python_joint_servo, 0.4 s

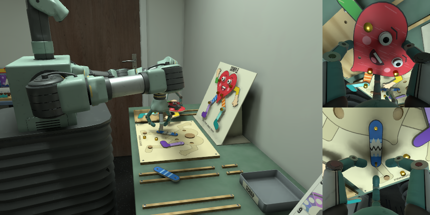R joints 94 1 -103 84 -112 92 38, 474 78 28, -1 1 -100, -96 -30 0, 46, tips 0 -31 133, 27 15 133, -27 15 133. L joints 72 31 -52 68 117 -139 -112, 611 290 58, 0 0 -100, 98 -21 0, 119, tips 0 71 147, 58 -29 148, -59 -30 148. Torso joints 293. Base. Camera 118 -885 477, 33 89 -32, 94 -35 0
right.servo_j([1.643, 0.009, -1.801, 1.472, -1.948, 1.602, 0.667])
right.gripper.move(0.046)
right.move_thumb(0.000, -0.031, 0.133)
right.move_index(0.027, 0.015, 0.133)
right.move_middle(-0.027, 0.015, 0.133)
left.servo_j([1.256, 0.545, -0.915, 1.185, 2.038, -2.425, -1.953])
left.gripper.move(0.119)
left.move_thumb(0.000, 0.071, 0.147)
left.move_index(0.058, -0.029, 0.148)
left.move_middle(-0.059, -0.030, 0.148)
torso.move(0.293)
base.move(0.000, 0.000, 0.000)

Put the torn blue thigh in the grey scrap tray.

right.servo_j([1.594, -0.002, -1.833, 1.449, -1.978, 1.566, 0.671])
right.move_thumb(0.000, -0.030, 0.132)
left.servo_j([1.257, 0.545, -0.915, 1.185, 2.040, -2.426, -1.952])
left.gripper.move(0.104)
left.move_thumb(0.001, 0.055, 0.149)
left.move_index(0.043, -0.015, 0.148)
left.move_middle(-0.046, -0.019, 0.149)
